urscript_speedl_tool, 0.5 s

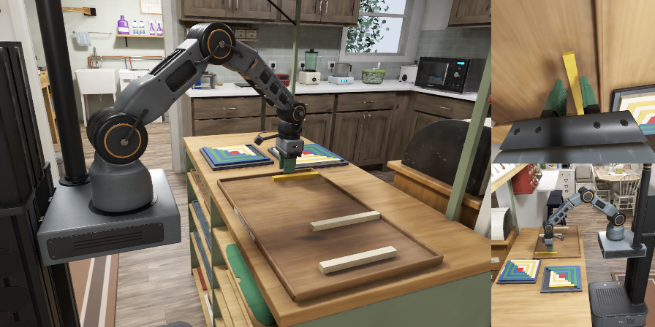R 144 380 989, -1 100 0, -29 0 96, 26. Base. Camera 435, 1 35 94, 100 -2 0

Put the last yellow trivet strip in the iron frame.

speedl(in_tool([0.001, 0.001, 0.004, 0.00, 0.00, 0.00]), a=5)
rq_move(185)
set_base([0.000, 0.000, 0.000])
